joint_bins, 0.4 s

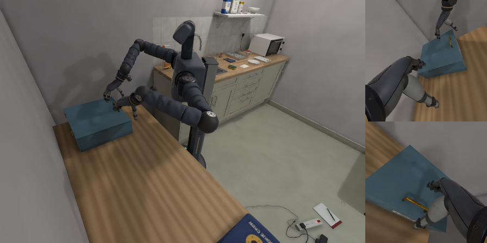R joints 101 29 -108 109 60 -53 64, 532 -18 1011, 0 0 -100, 87 49 0, 96, tips 15 -12 123, 21 106 124, 4 106 125, -13 106 122, -28 104 102. L joints 89 100 -77 131 105 -52 -9, 400 311 1121, 14 -11 -98, -76 62 -17, 96, tips 15 12 123, 21 -106 124, 4 -106 126, -13 -106 122, -27 -101 104. Torso joints 738. Base. Camera 253 1101 1690, -16 -77 -62, -99 13 9

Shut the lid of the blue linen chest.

140 138 136 141 141 115 129 255 128 128 128 128 128 128 128 128 128 128 128 128 128 128 128 126 130 129 135 121 127 139 255 128 128 128 128 128 128 128 128 128 128 128 128 128 128 128 128 128 128 128
